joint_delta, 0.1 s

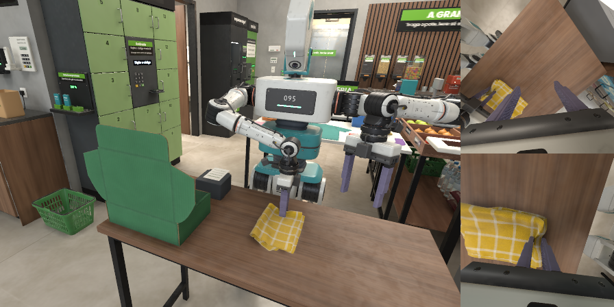R joints 86 0 -107 90 86 -73 0, 374 67 15, 0 1 -100, -100 -3 0, 20. L joints 97 59 -88 105 93 -95 13, 459 293 192, 6 0 -100, 56 83 4, 90. Torso joints 403. Base. Camera 1186 205 558, -85 -38 -36, -42 91 2

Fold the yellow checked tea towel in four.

R497500498493499502493493 L500499500499500500499500 B500500500
